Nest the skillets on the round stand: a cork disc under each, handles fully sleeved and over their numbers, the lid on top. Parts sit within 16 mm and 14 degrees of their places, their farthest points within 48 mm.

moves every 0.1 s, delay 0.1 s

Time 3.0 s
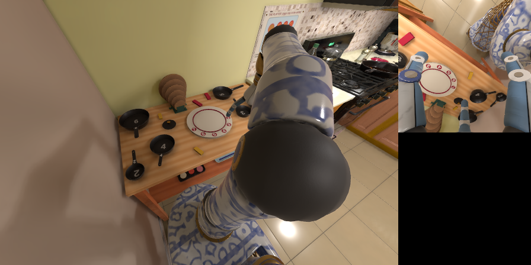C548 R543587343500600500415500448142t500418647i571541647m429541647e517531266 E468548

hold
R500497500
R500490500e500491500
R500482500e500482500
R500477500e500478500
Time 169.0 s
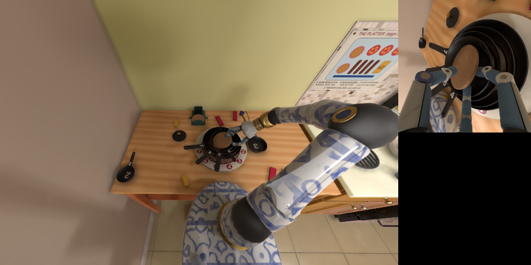C552 R537648358427569501569573498037t500475646i523518647m480518645e579552295 E500552

R506496500500500484500i506498500m488493503
R506494500500500485500i501499500m495498501
R506484500500500490500i498500500m502502500
R507474499t500499500m504503499
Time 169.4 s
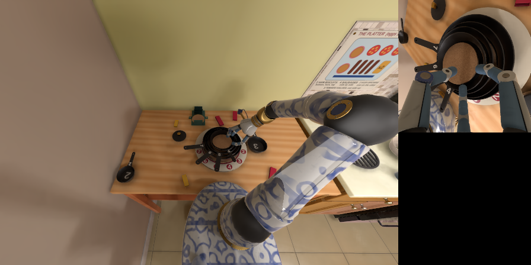C552 R540647358444583501583556499044t500475646i528516647m470512648e570545292 E500552

R506474499i499499500
R505480500t500499501
R503489501
hold
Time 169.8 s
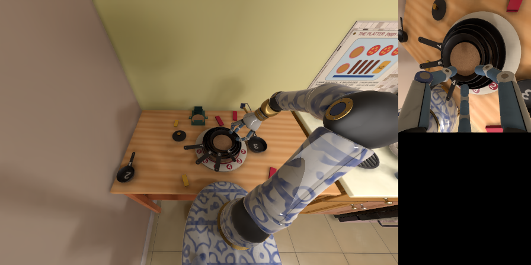C552 R543636358447585501585553499042t500474646i526516647m474515647e564540288 E500552

R500500500
hold
R500500500501498500500t500496500
R500500500507488500500t500490500i505503500m495503500
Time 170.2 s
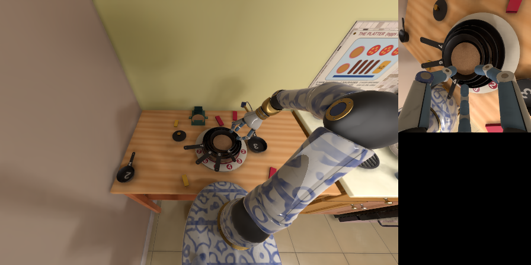C552 R543636358447585501585553499042t500474647i526515647m474515647e564540288 E500552

R500500500515476500500t500485500i510505500m491505500
R500500500521467499500t500483500i514508500m486508500e511504496
R500500500524461499500t500483500i516509500m485509500
R500499500525459500500t500483500i516509500m484509500
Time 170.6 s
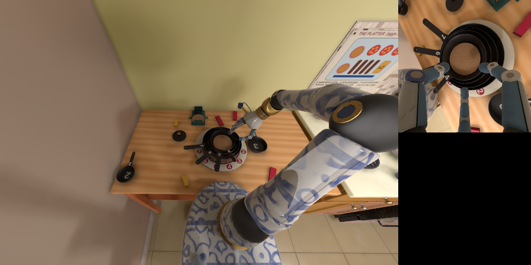C552 R543636358447585501576547544069t500457647i537521647m464521647e567541287 E500552

R500500500526458500500t500482499i516509499m484509499
R500500500526458500500t500482499i516509499m483509499
R500500500526458500500t500487499m488507499e519509494
R500500500526459499500t500493500i507504500
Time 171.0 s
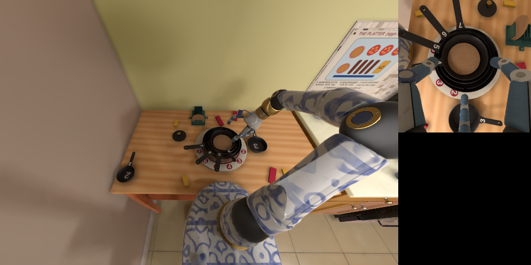C552 R543636358447585501530518594114t500434647i556532647m444532647e573543285 E500552

R500500500526458499500
R500500500526458500500
R500500500525458500500e524515495
R501500500526458499500
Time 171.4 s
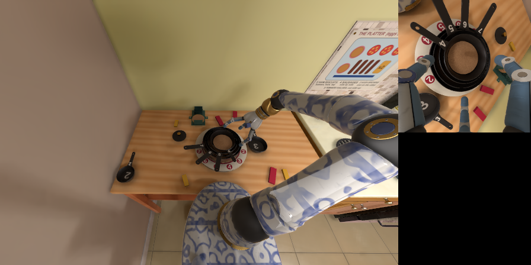C552 R543636357447585501469479593123t500430647i560535647m440535646e581548282 E500552

R500500500526458500500
R500499500525459500500
R500499500525460499500
R500500500523464500500
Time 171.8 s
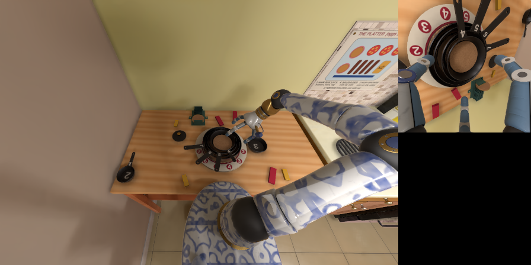C552 R543636358447585501423452542123t500430647i560535647m440535646e591556281 E500552

R501501500518471499500
R508505501511481497500
R515509502506489494500
R524515503504491490500
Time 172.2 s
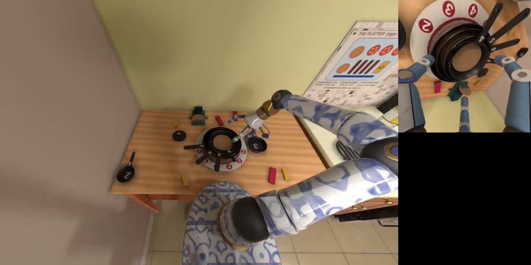C552 R546637358449586501414449498123t500430647i560535647m440535646e597562280 E500552

R531519503505490486500e500502504
R534521504505489485500e500502504
R535522504504488485500
R535522504504488485500
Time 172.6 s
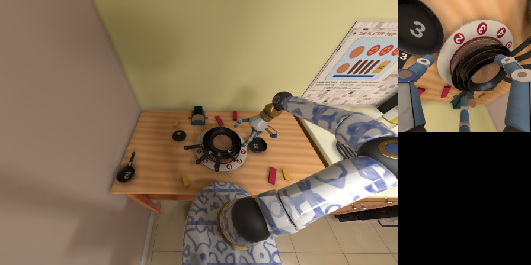C552 R560646359467594500408467481123t500430647i560535647m440535646e598564282 E500552

R535521504503488485500
R535521504502487485500
R533521504502487485500
R528518503501490487500
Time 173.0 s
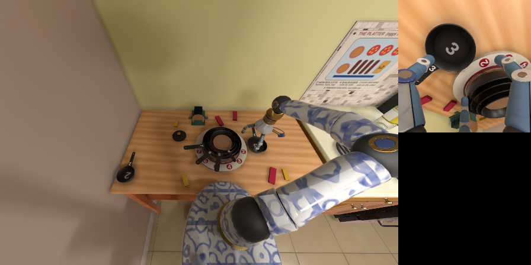C552 R576656361487599500409488461123t500430647i560535647m440535646e597565285 E500552

R521513502501492490500
R513507502501495494500
R505502500500499497500
hold
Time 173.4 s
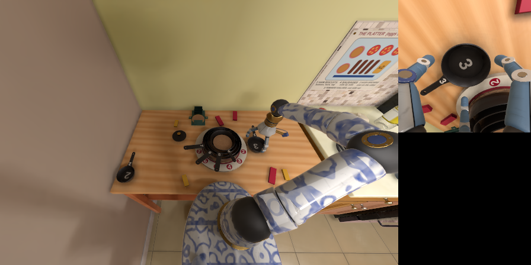C552 R584661362499600500412499452123t500430647i560535647m440535646e597565287 E500552

hold
R500500500
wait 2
R498505500
R497511500500501500500
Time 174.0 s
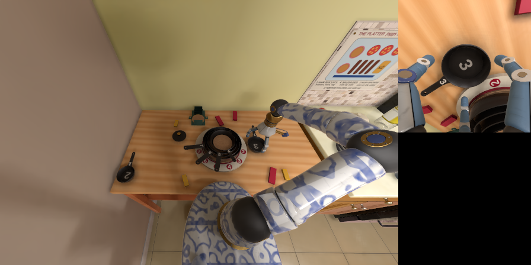C552 R584661362500600500412500453123t500430647i560535647m440535646e597565288 E500552

R497515500e503507504
R497517499501501499500e504508504
R498514499e503506503
R499509500500500500500e501504503
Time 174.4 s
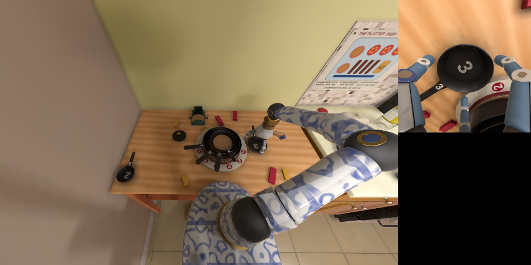C552 R583667362500600500411500454123t500430647i560535647m440535646e598567289 E500552

R500504500
hold
hold
Rt500505500i497499500m503498500
Rt500507500i496498500m505497500
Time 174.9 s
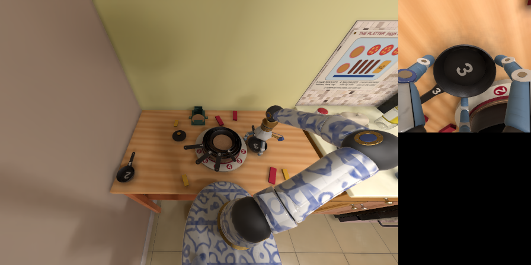C552 R582669362500600500411500454123t500430647i560535647m440535646e598568290 E500552

Ri496497500
Rt500499500i496497500m505497500
Rt500497500i495497500m505497500
Ri500500501m505497500
Ri501500500m505497500
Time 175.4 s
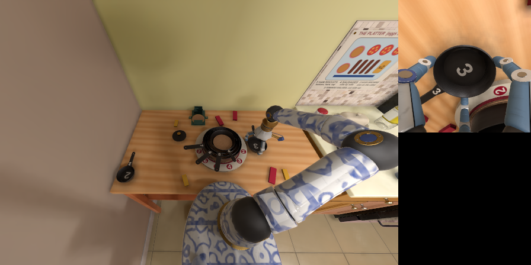C552 R582669362500600500411500454112t500433647i556532646m447530646e598568290 E500552

Rm501500500
Rt500512501i486492501m513493501
Rt500523501i472484499m525485498
Rt500530499i463479495m535479493
hold
Rt500528498
hold
